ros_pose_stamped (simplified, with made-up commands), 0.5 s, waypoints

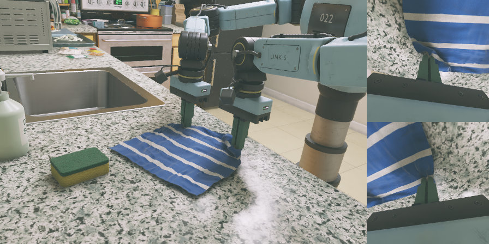R 449 -42 928, 1 1 -100, 41 -91 0, 3. L 369 120 941, 0 0 -100, 41 -91 0, 3. Camera 684 697 1255, -27 -88 -39, -96 26 8
right_pose: {position: {x: 0.4487, y: -0.0422, z: 0.9277}, orientation: {x: -0.978, y: -0.208, z: -0.004, w: 0.002}}
right_gripper: {position: 0.0026}
left_pose: {position: {x: 0.3689, y: 0.1204, z: 0.9414}, orientation: {x: -0.978, y: -0.208, z: -0.002, w: 0.001}}
left_gripper: {position: 0.0027}

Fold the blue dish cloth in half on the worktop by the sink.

right_pose: {position: {x: 0.4494, y: -0.0451, z: 0.9316}, orientation: {x: -0.978, y: -0.207, z: -0.002, w: -0.001}}
right_gripper: {position: 0.0052}
left_pose: {position: {x: 0.3705, y: 0.1194, z: 0.9429}, orientation: {x: -0.978, y: -0.208, z: 0.000, w: 0.000}}
left_gripper: {position: 0.0061}
